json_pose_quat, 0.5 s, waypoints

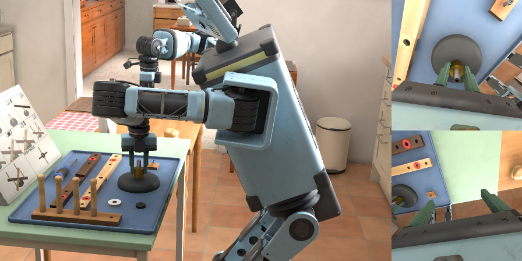R 399 -296 203, 0 0 -100, 0 -100 0, 110. L 375 4 57, 0 0 -100, -96 -27 0, 31. Base. Camera 46 1662 759, 8 -95 -32, -99 -10 4
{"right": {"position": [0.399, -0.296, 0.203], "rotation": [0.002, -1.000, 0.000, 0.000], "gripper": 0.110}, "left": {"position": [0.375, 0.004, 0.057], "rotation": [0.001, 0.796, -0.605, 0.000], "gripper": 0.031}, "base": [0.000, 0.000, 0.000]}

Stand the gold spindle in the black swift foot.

{"left": {"position": [0.374, 0.004, 0.055], "gripper": 0.043}}
